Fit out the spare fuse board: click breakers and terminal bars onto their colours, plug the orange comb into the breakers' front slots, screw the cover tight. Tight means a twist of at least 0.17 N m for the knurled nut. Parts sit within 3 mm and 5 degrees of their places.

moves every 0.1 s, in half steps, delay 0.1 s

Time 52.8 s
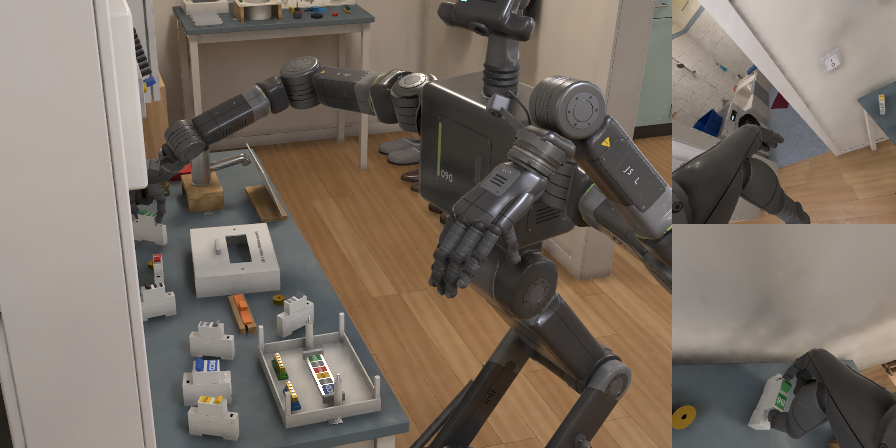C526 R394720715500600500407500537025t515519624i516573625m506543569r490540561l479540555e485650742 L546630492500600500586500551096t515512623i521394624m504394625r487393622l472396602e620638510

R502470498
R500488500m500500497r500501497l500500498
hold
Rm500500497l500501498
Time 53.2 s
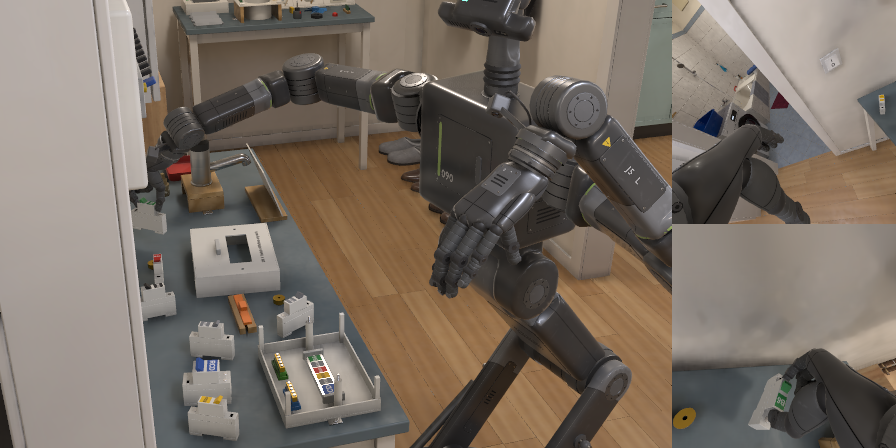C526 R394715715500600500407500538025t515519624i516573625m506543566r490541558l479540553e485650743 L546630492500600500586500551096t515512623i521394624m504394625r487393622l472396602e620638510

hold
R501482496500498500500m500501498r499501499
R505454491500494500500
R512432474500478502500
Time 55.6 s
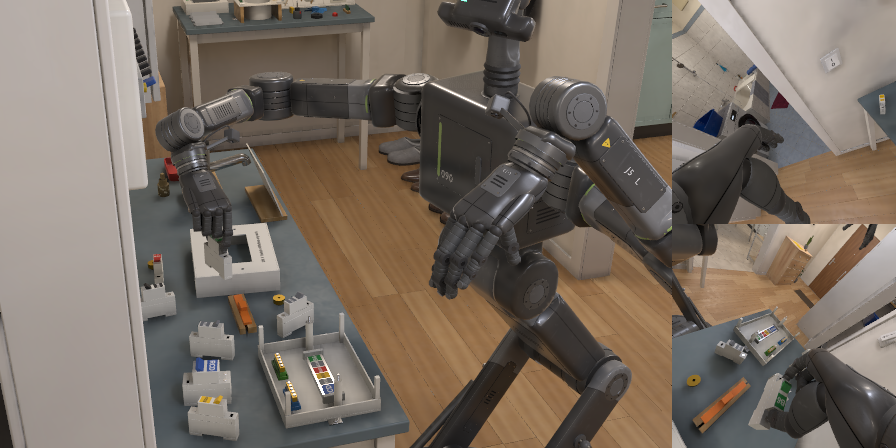C526 R448694629499600500562500421025t515519624i516573625m506545563r490543556l478542551e467651713 L546631492500600500586500551096t515512623i521394624m504394625r487393622l472396602e620638510

R609488424500418500500
R611488424500418500500e485496379
R613488424500418500500e494492369
R609496428502422500500t502518496e505496367
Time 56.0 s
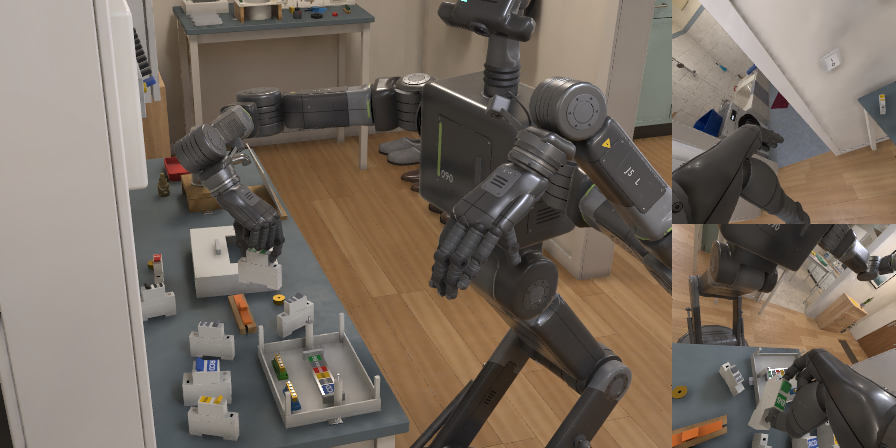C526 R470692613499600500595501468025t515519624i516573625m506545563r490543556l478542551e463652691 L546631492500600500586500551096t515512623i521394624m504394625r487393622l472396602e620638510

R602510432502426500500e518506367
R578534448500442500500e521516399
R551560469500462498500e519530436
R526580487500480498500e515538467
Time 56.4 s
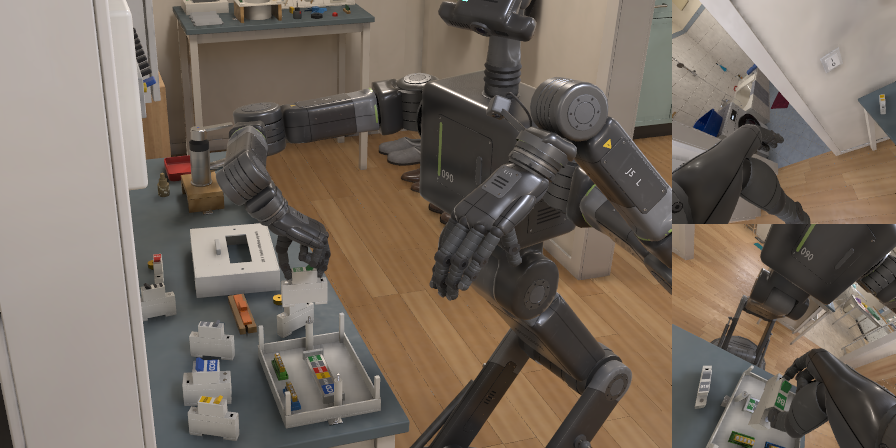C526 R491696597499600500597501522025t515519624i516573625m506545563r490543556l478542551e466654663 L546631491500600501586500551096t515512623i521394624m504394625r487393622l472396602e620638510

R510588496
R502582502
R500566502
R500542502
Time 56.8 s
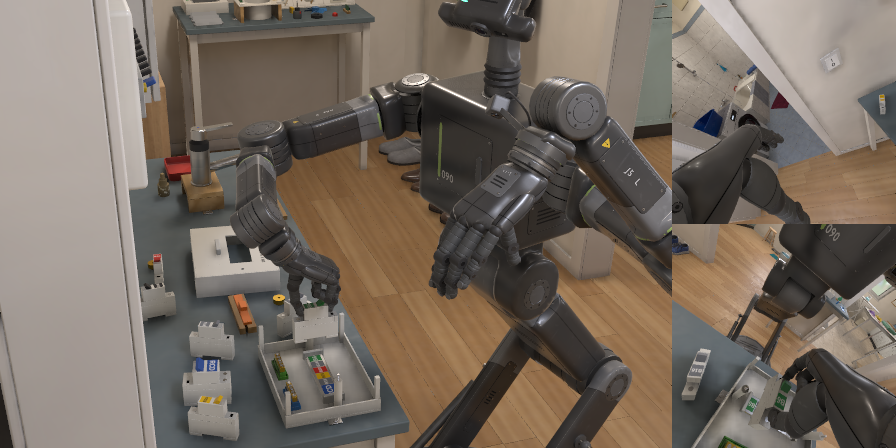C526 R493714596500600501596500528025t515519624i516573625m506545563r490543556l478542551e468662661 L545631492500600500586500551096t515512623i521394624m504394625r487393622l472396602e619638510

R500518502
hold
hold
hold
hold
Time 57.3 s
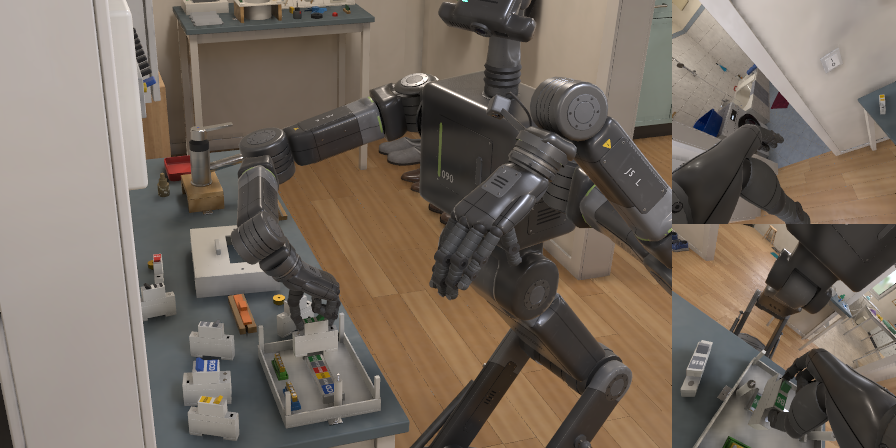C526 R493718596500600500596500528025t515519624i516573625m506545563r490543556l478542551e468664661 L546631492500600500586500551096t515512623i521394624m504394625r487393622l472396602e620638510

R501496504
hold
hold
R501498504
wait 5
R501502504500498502500
R501506506
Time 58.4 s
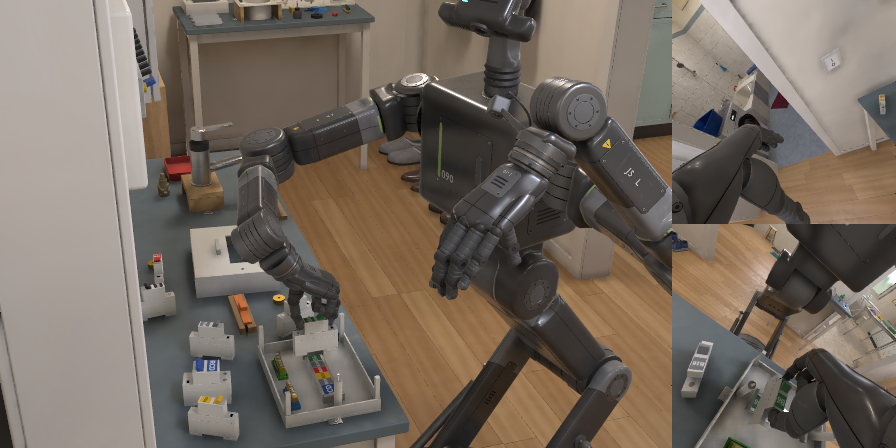C526 R493718597500600500596500528025t515519624i516573625m506545563r490543556l478542551e468664662 L546631492500600500586500551096t515512623i521394624m504394625r487393622l472396602e620638510

R501512506
R501518504
R500522502
R500522502
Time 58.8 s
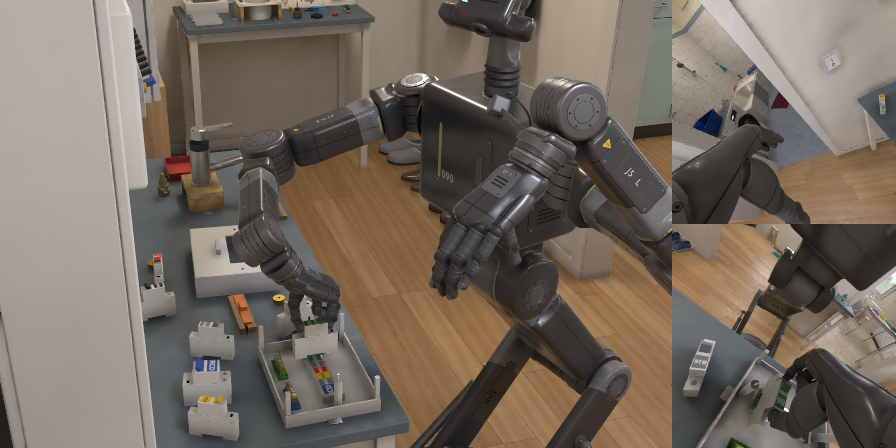C526 R493721597499600501596501528025t515519624i516573625m506545563r490543556l478542551e469666662 L546631492500600500586500551096t515512623i521394624m504394625r487393622l472396602e620638510

R500524502498500500500
R500526502
R501520504
hold
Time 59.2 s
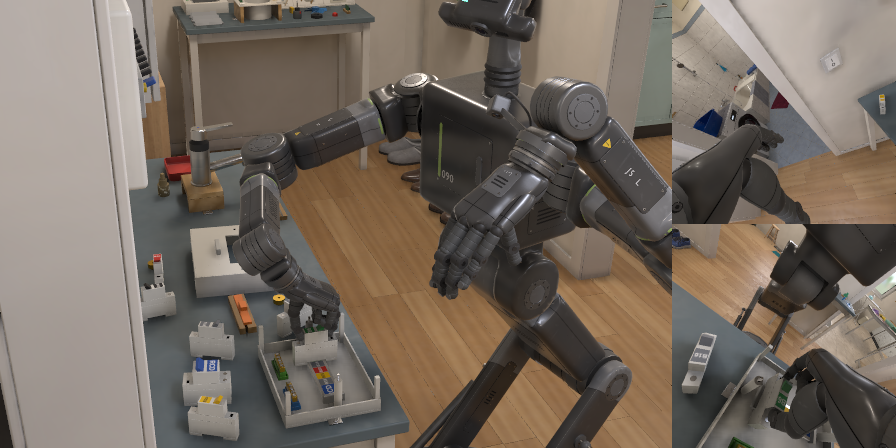C526 R493725597499600500596501528025t515519624i515573625m506545563r490543556l478542551e469667662 L546630492500600500586500551096t515512623i521394624m504394625r487393622l472396602e620638510

R499514504
hold
hold
R499524504
R499534504e505508495
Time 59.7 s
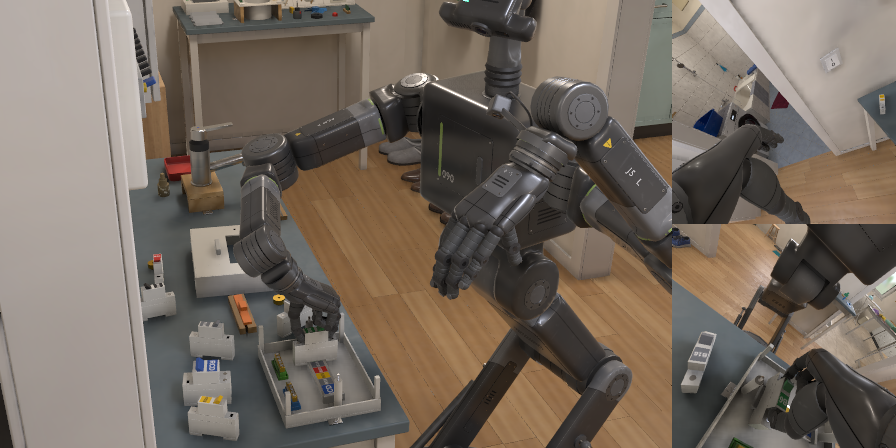C526 R493725597499600499596501528025t515519624i515573625m506545563r490543556l478542551e469668662 L546631492500600500586500551096t515512623i521394624m504394625r487393622l472396602e620638510

R499534504
hold
R496518503
R496502503
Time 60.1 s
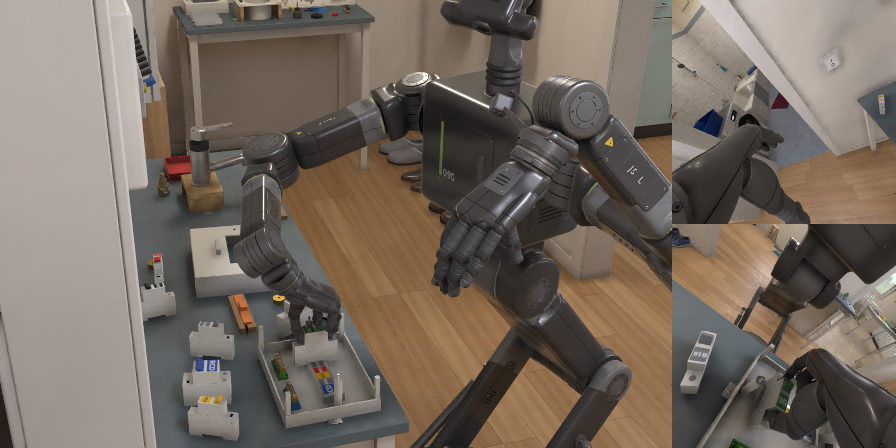C526 R494725597499600500596501528026t516517624i516572624m506545563r490543556l478542551e469667661 L546630492500600500586500551096t515512623i521394624m504394625r487393622l472396602e620638510

R498494502
R498488502t501518497
R501488504
hold
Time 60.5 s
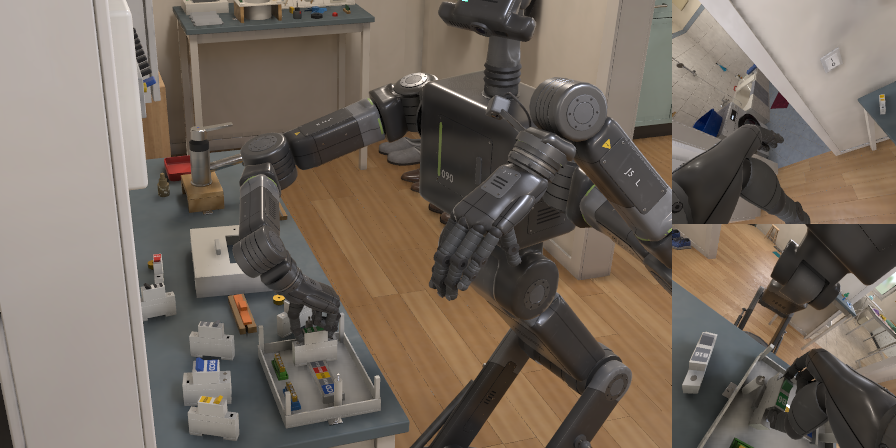C526 R493725597499600500596501529026t516519624i516573625m506545563r490543556l478542551e469667662 L546631492500600500586500551096t515512623i521394624m504394625r487393622l472396602e620638510

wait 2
R500494502t501509499i501491499
Rt500501500i500501500
R500496502t500499500
Rt500498500i500501500
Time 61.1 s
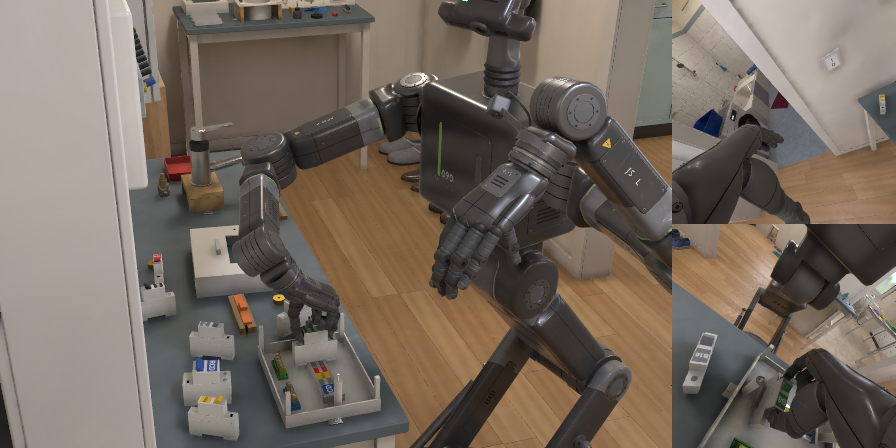C526 R493725597499600500596501528027t515518624i516574625m506545563r490543556l478542551e469667662 L546631492500600500586500551096t515512623i521394624m504394625r487393622l472396602e620638510

Rt500498500i500501500
R500494502t500497500i500502500
R498470502t500495500i500506500m500499504r500498503l501498502
R492442503500502500500t500498500i500503500m500499506l501498503
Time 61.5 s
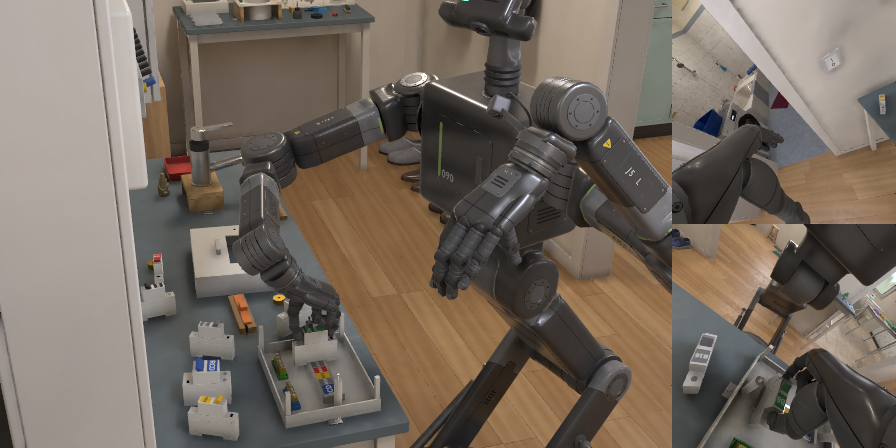C526 R493722597499600500596501528032t515514625i516577625m506545564r490543556l478542551e469666662 L546631492500600500586500551096t515512623i521394624m504394625r487393622l472396602e620638510

R469420507496508501500t500496500i500506500m500500506r500498506l501497504
R438418515492516501500m500500506r500499505l500499505e478452536
R404438519488526500500m500499505
R382470522486532498500m500499504r500500502l500500503
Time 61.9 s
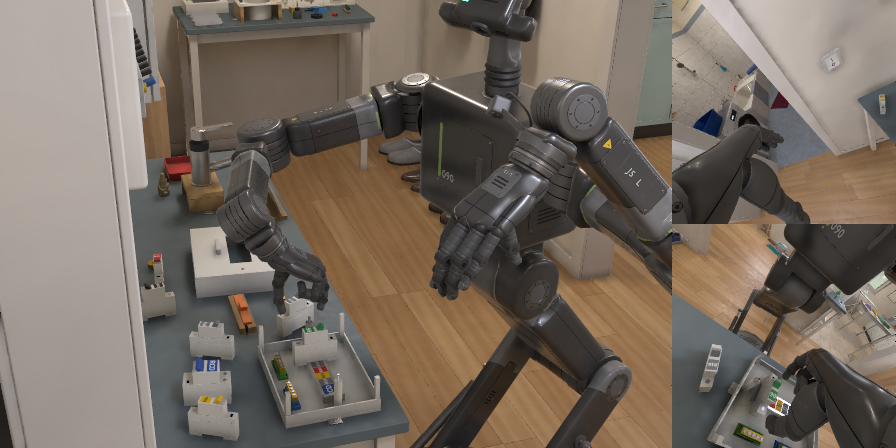C526 R484708598498600496598503521038t515511625i516583625m506544571r490541562l478539556e466660666 L546631492500600501586500551096t515512623i521394624m504394625r487393622l472396602e620638510

R368492523484534499500r500500502
R370500523484532499500m500500501r500500502l501500502
R376508522484532499500m500500501r500500502
R390518521486530498500e498502511
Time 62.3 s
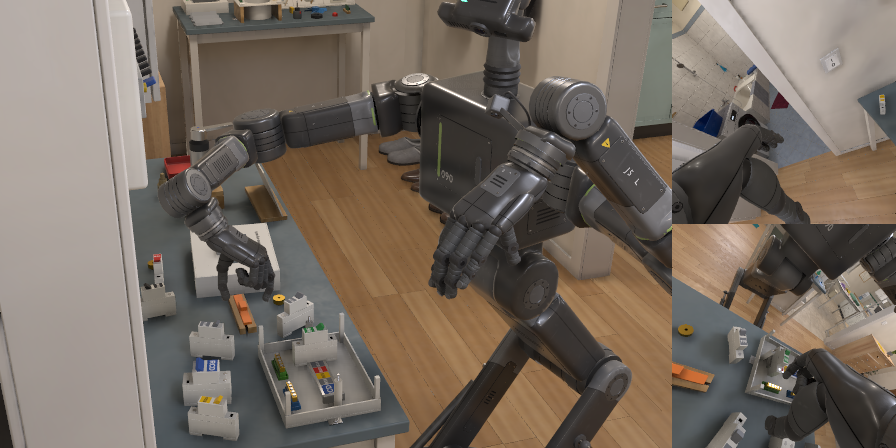C526 R458707602498599486600502497038t515510625i516583625m506543574r490541565l479539559e464658675 L545631492500600500586500551096t515512623i521394624m504394625r487393622l472396602e620638510

R425534515490520500500
R459540509494510499500
R486530502
R496510501
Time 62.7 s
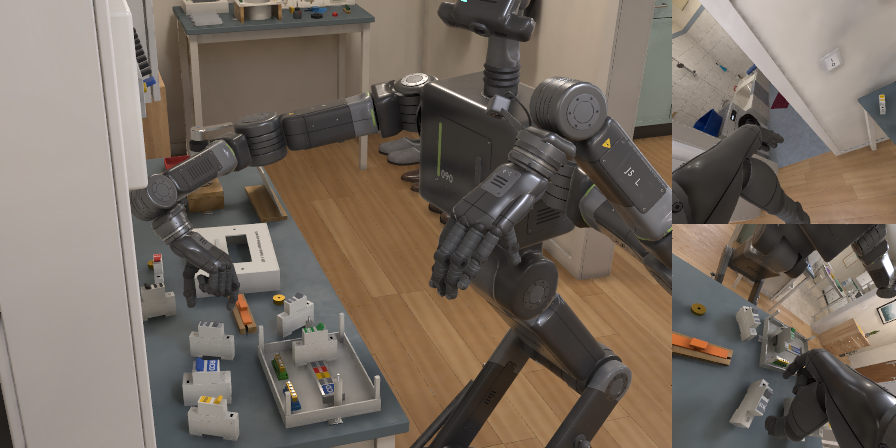C526 R444714604497598480599500485038t515510625i516583625m506543574r490541565l479539560e464660676 L546631492500600500586500551096t515512623i521394624m504394625r487393622l472396602e620638510

R500500502500500502500
hold
hold
hold
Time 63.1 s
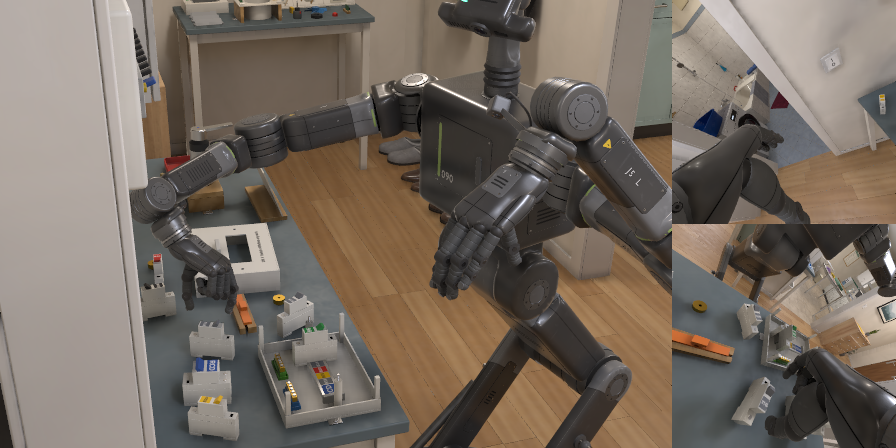C526 R444714604496598480599500485038t515510625i516583625m506543574r490541565l479539560e464661676 L546631492500600500586500551096t515512623i521394624m504394625r487393622l472396602e620638510

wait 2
R502518502
R502536502
R502546502500502498500
R500538500
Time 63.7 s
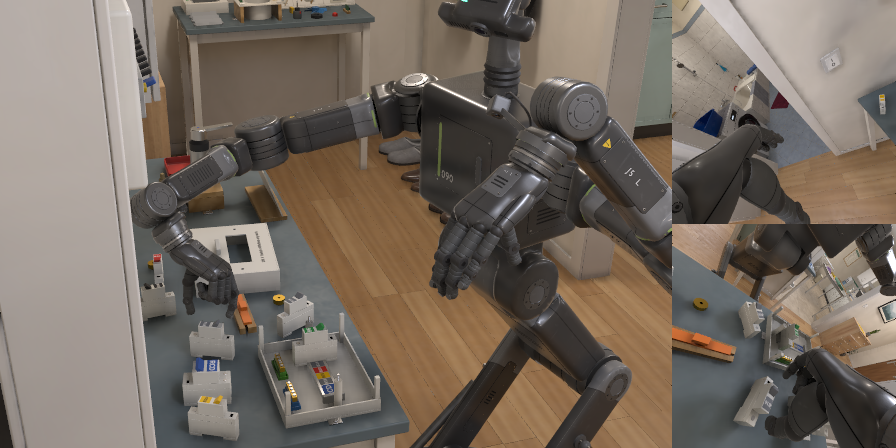C526 R444719604497598480599500485038t515510625i516583625m506543574r490541565l479539560e465663675 L546631492500600500586500551096t515512623i521394624m504394625r487393622l472396602e620638510

R500532500
R500522502
R501512504
R501504504
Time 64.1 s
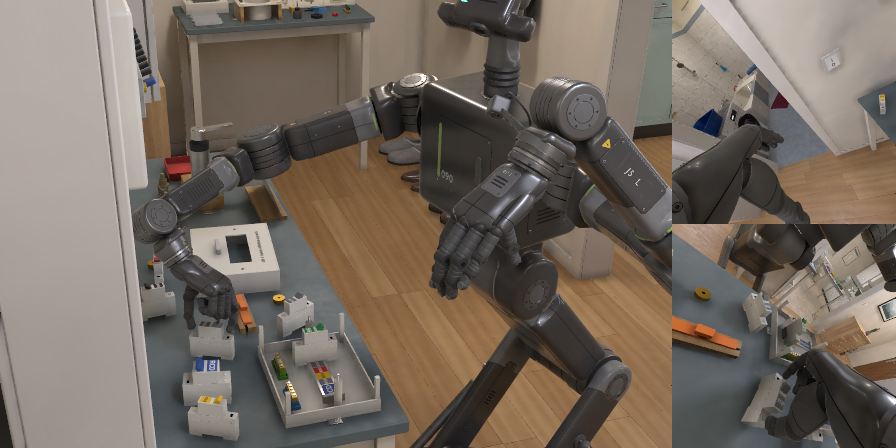C526 R444725604497598480599500484038t515510625i516583625m506543574r490541565l479539560e466666673 L546631492500600500586500551096t515512623i521394624m504394625r487393622l472396602e620638510

hold
Rt500502500i500497500
Rt500505500i500495500
hold
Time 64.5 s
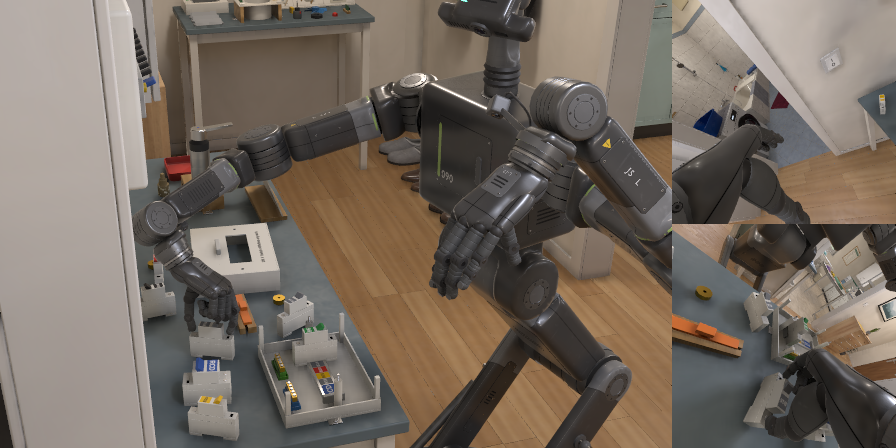C526 R444726604497598480599500484036t515511625i516581625m506543574r490541565l479539560e466666673 L546631492500600500586500551096t515512623i521394624m504394625r487393622l472396602e620638510

Rt500504500i500495500
Rt500504500i500496500
hold
Rt500499500i499500500
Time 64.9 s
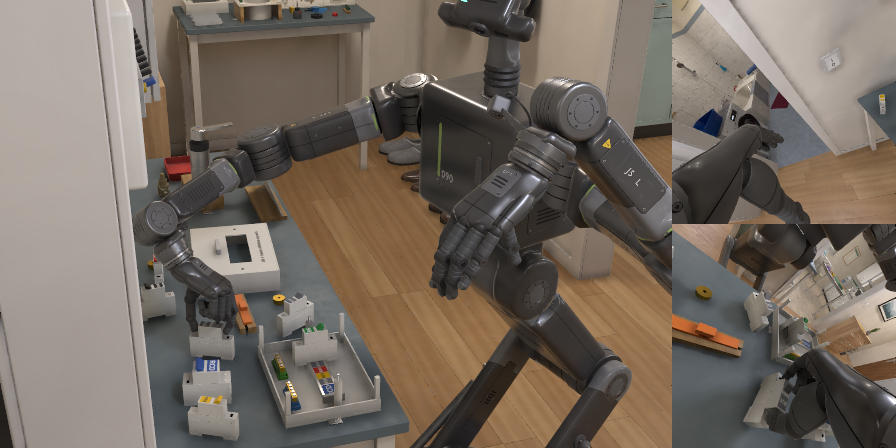C526 R444726604497598480599500484029t515516625i516576625m506543574r490541565l479539560e466666673 L546631492500600500586500551096t515512623i521394624m504394625r487393622l472396602e620638510

Rt500504499i500494499m500500499l500500499
Rt501511498i501488498m500500497r500500498l500500498
Rt501518497i502482497r500500497l501500497
R500494502m500500497
R500476502t501517497i502483497m500500497r500500497l501501497
R500456502m500500497r500500497
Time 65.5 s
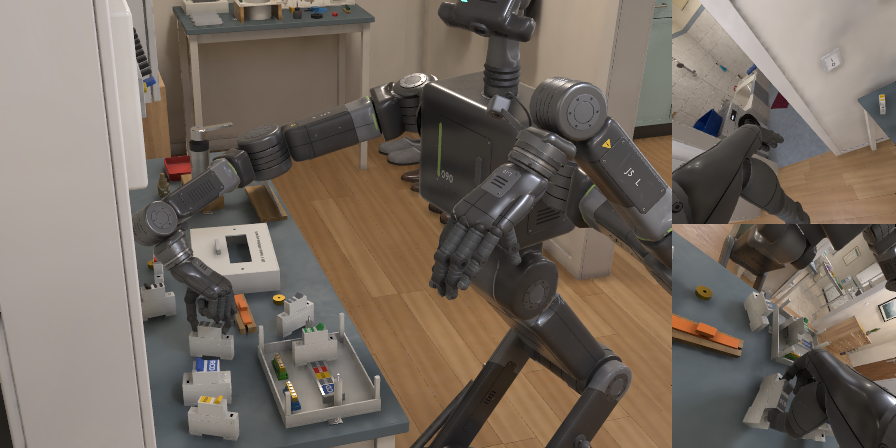C526 R444725604497598480599500484025t515518624i515573625m506543571r490541563l479539557e466666674 L546631492500600500586500551096t515512623i521394624m504394625r487393622l472396602e620638510

R500446502m500500497l500500498e494472511
R502452502t501518497m500500497r500500497l500500498e493474509
R500468502
Rm500500497r500501497l500501498
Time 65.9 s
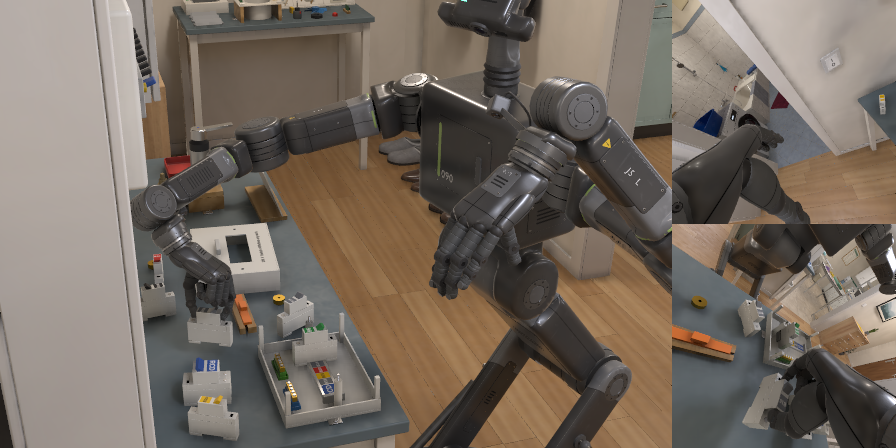C526 R444717604497598480599500484025t515518624i516573625m506544567r490541560l479540554e465662675 L546631492500600500586500551096t515512623i521394624m504394625r487393622l472396602e620638510

hold
hold
Rm500501498r499501499l500501499
R503498504
R503494504
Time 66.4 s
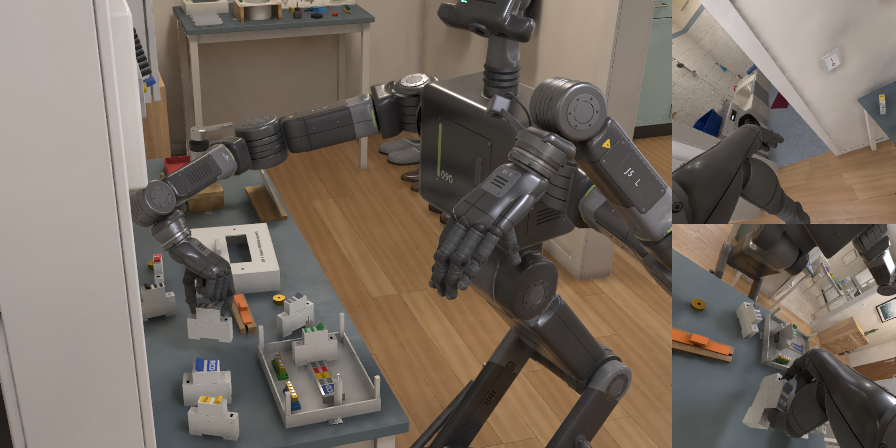C526 R444716604497598480599500484025t515519624i516573626m506544564r490542557l479541552e465661675 L546631492500600500586500551096t515512623i521394624m504394625r487393622l472396602e620638510

R501472504m500501499r500501499l500501499
R507446503
R535430502498496500500
R569432502500490500500
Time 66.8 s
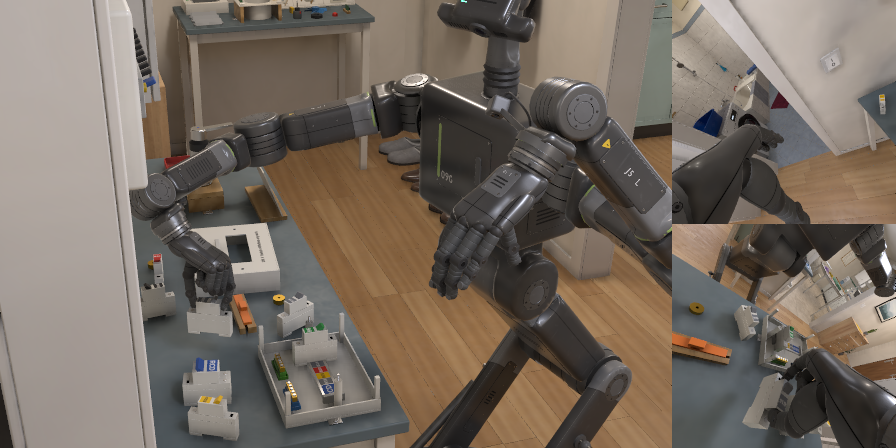C526 R445709604497598480599500484026t515519624i516573626m506545563r490543556l478542551e464658678 L546631492500600500586500551096t515512623i521394624m504394625r487393622l472396602e620638510

R600448503500486500500e496486537
R618468504500484500500e498492533
R630480502500484498500e500502522
R630482498502482498500e501506504
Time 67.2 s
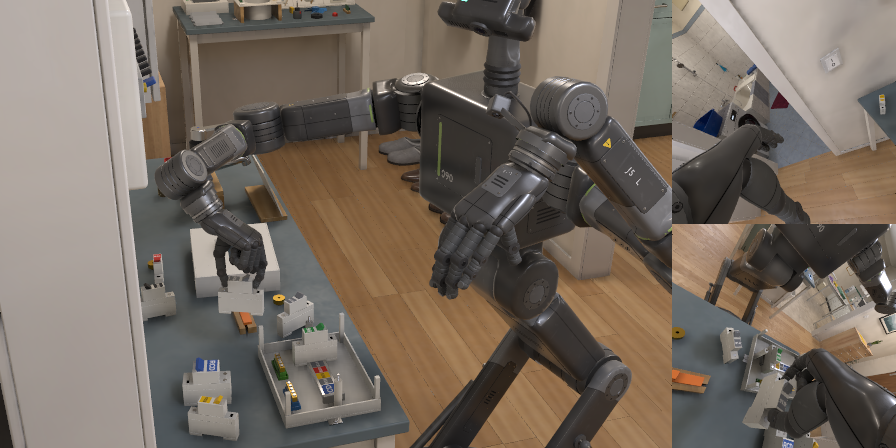C526 R463700604498598479600501492026t515519624i516573626m506545563r490543556l478542551e463656684 L546630492500600500586500551096t515512623i521394624m504394625r487393622l472396602e620638510

R626476488502478498500e501500482
R618472478500472498500e500494455
R589470452500466498500e506490420
R554478436500462498500e513490398
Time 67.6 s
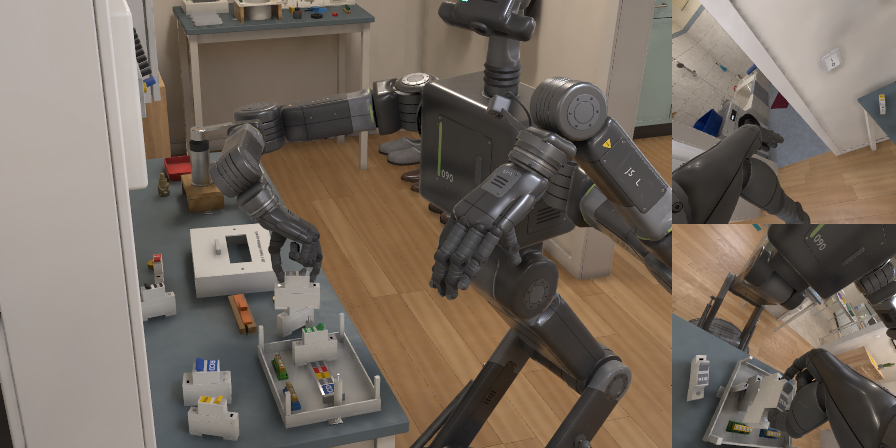C526 R490695600502598480599500510026t515519624i516573626m506545563r490543556l478542551e463656676 L546631492500600500586500551096t515512623i521394624m504394625r487393622l472396602e620638510

R525506445500470498500
R507542472500484498500
R499562494
R497566507498498500500
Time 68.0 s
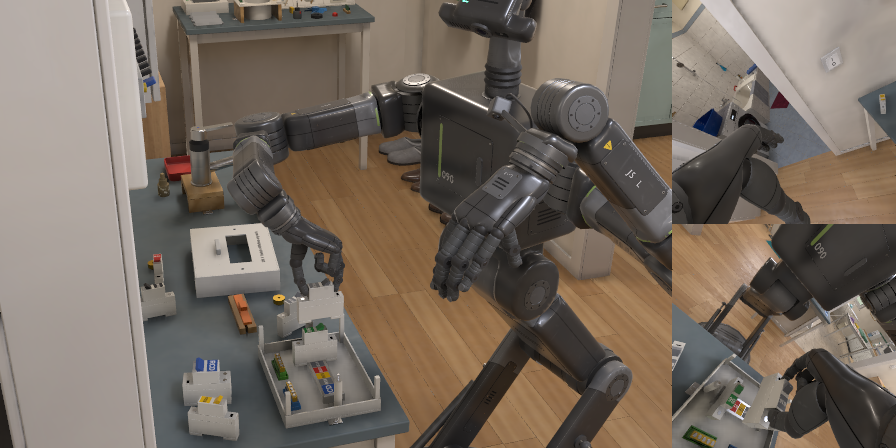C526 R495699590507598481596499527026t515519624i516573626m506545563r490543556l478542551e466659665 L546631491500600501586500551096t515512623i521394624m504394625r487393622l472396602e619638510

R499568508
R499566508e505526507
R501558506
R499544506
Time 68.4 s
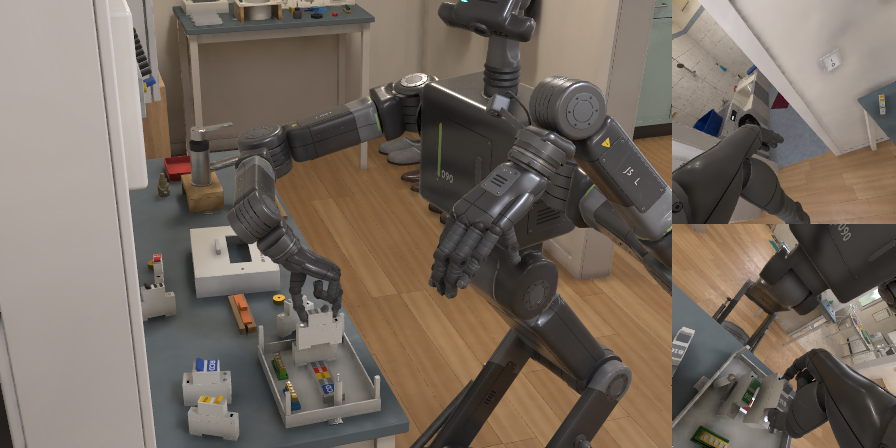C526 R495711591507598481596499528026t515519624i516573626m506545563r490543556l478542551e467664666 L546630492500600500586500551096t515512623i521394624m504394625r487393622l472396602e620638510

R501524504
hold
hold
hold
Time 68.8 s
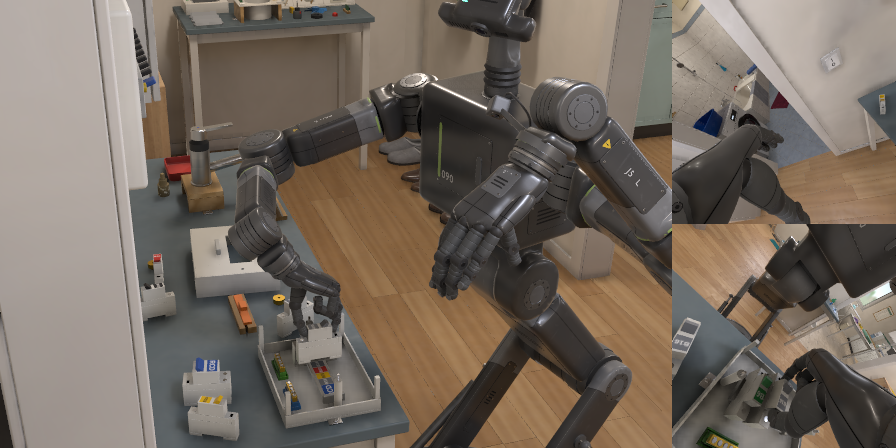C526 R495718592506598481596499528026t515519624i516573626m506545563r490543556l478542551e468667667 L546631492500600500586500551096t515512623i521394624m504394625r487393622l472396602e620638510

hold
hold
Rt502517497i501483496
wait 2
R497508509
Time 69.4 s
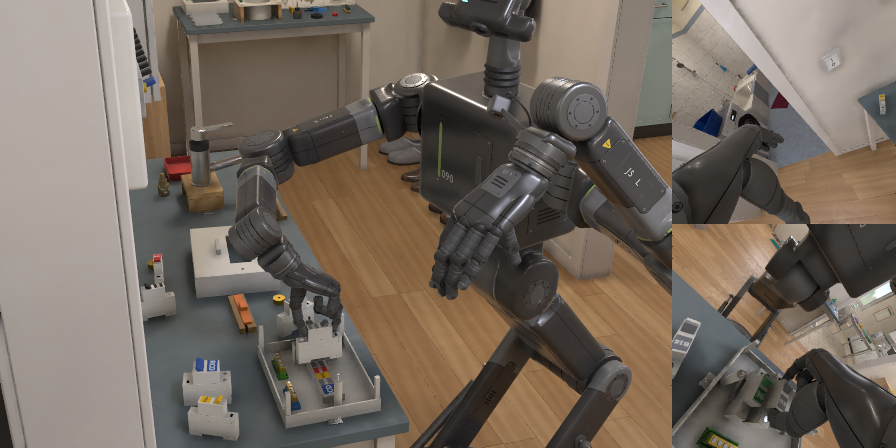C526 R495718592506598481596499528026t516518624i515573625m506545563r490543556l478542551e468667667 L546631492500600500586500551096t515512623i521394624m504394625r487393622l472396602e620638510

R494520513500502498500
R496526513
R497524507
R501526504
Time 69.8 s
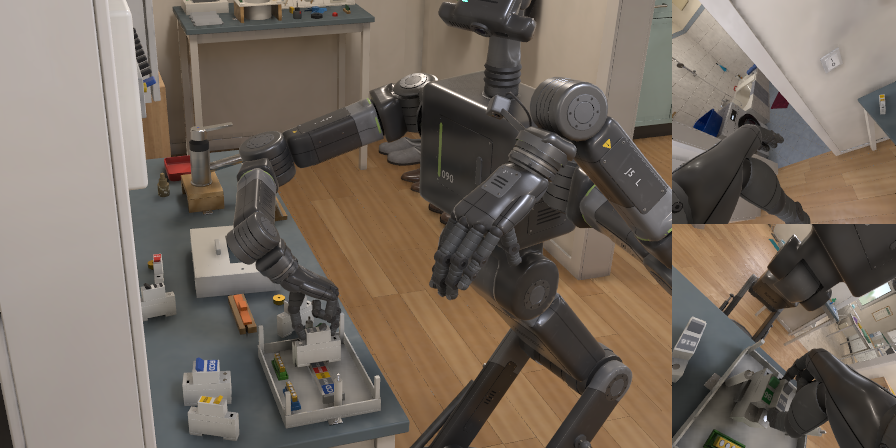C526 R494722593507598481596498527026t516518624i514573625m506545563r490543556l478542551e468669668 L546631492500600500586500551096t515512623i521394624m504394625r487393622l472396602e620638510

R500528502
R500520502
hold
hold
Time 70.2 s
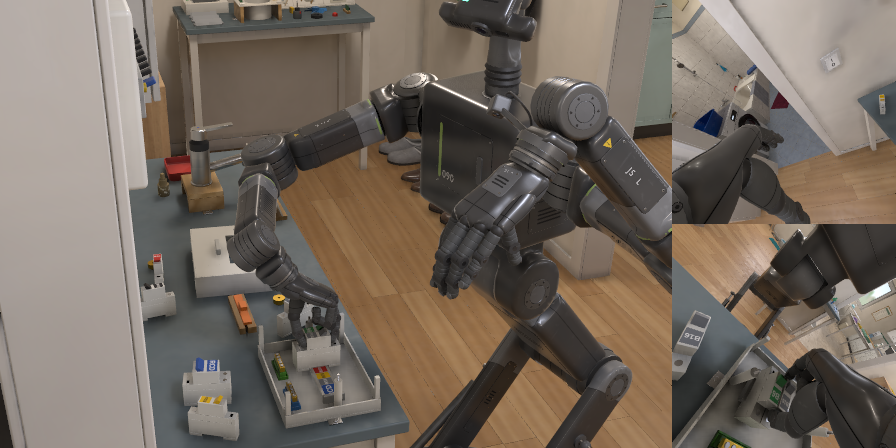C526 R494725593507598480596499527026t515518624i514573625m506545563r490543556l478542551e469671668 L546630492500600500586500551096t515512623i521394624m504394625r487393622l472396602e620638510

hold
R499524504
R499534504
R501536504
R501534504
